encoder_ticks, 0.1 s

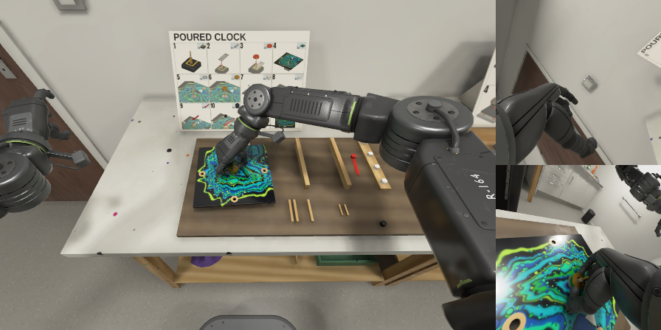R joints 88 15 -100 74 127 -65 -74, 489 42 43, 1 -1 -100, -53 85 -1, 12, tips 14 21 90, 15 55 90, 5 37 60, -9 34 54, -18 33 49. L joints 112 95 -123 135 -16 -62 99, 506 407 215, 77 27 -57, -54 -20 -82, 45, tips 13 0 102, 13 -79 103, 5 -37 62, -8 -34 55, -18 -33 51. Torso joints 683. Base. Head 0 50. Camera 131 2 499, 64 0 -77, 0 -100 0
3050,2222,906,2891,3488,1308,1202,12,14,21,90,15,55,90,5,37,60,-9,34,54,-18,33,49,3318,3126,649,3583,1870,1348,3176,45,13,0,102,13,-79,103,5,-37,62,-8,-34,55,-18,-33,51,683,0,0,2048,2048,2617

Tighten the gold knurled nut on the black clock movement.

3131,2299,796,3080,3376,1599,1629,0,15,27,88,16,50,89,5,37,57,-9,34,52,-17,33,47,3317,3126,647,3582,1866,1348,3179,45,13,-1,102,13,-79,103,5,-36,63,-8,-34,56,-18,-33,50,684,0,0,2048,2048,2616
